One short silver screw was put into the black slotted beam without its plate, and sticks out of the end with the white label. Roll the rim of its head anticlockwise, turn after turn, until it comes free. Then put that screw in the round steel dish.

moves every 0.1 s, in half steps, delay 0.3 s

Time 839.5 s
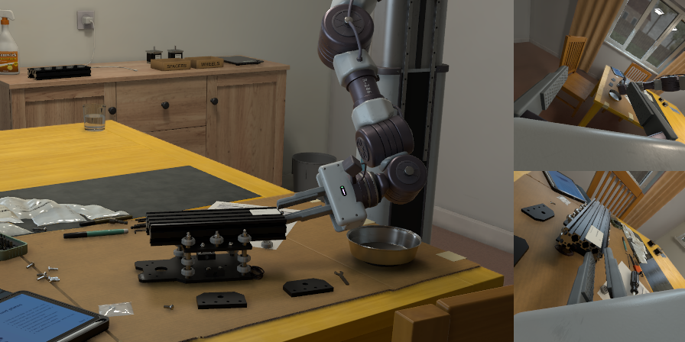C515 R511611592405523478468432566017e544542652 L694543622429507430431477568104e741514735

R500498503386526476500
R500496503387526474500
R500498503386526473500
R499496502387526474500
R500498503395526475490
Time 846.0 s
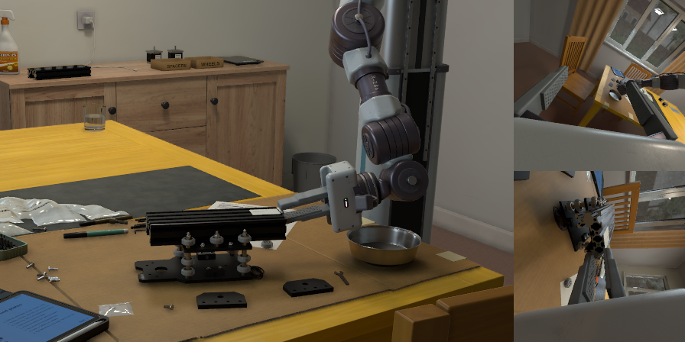C515 R511611592405522478481403486017e548541648 L694543622429507430431477568104e741514735

R499498502386528473500
R500498503386526473500
R500496503387526474500e512516514
R500498503387526474500
R500498503387526474500
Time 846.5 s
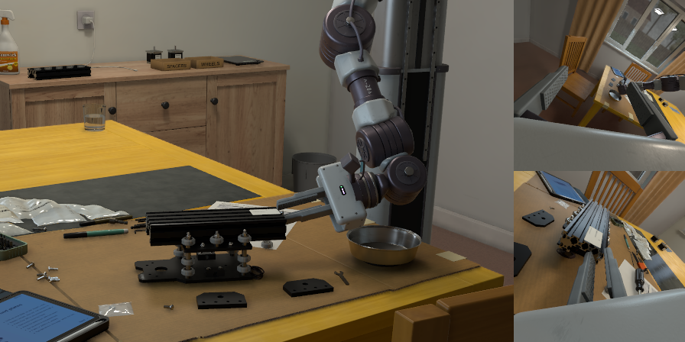C515 R511611592405523478469438572017e544542652 L694543622429507430431477568104e741514735

R500498503387526474500
R502498501387526474500
R500498503386526473500
R499496502387526474500
R499496502408522481490
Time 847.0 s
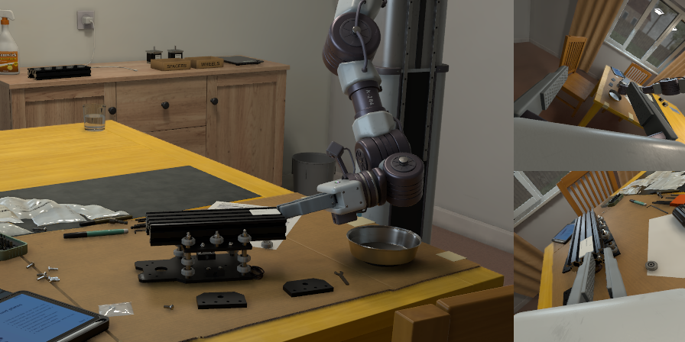C515 R511611592405523478486533593017e548546655 L694543622429507430431477568104e741514735

R500496503452512490500
R500498503506498502500
R499498502563486514500
R499496502598476522500
R499496502613472526500
